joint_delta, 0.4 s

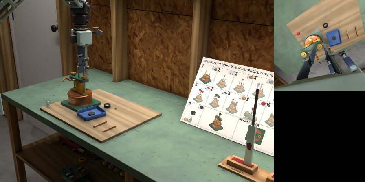R joints 25 44 46 94 -36 58 -134, 555 61 200, -1 0 -100, -24 -97 0, 34. Torso joints 427. Base. Camera -304 -1131 650, 66 66 -36, 70 -71 0

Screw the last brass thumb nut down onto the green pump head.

R531551553505423505205500 B500500500
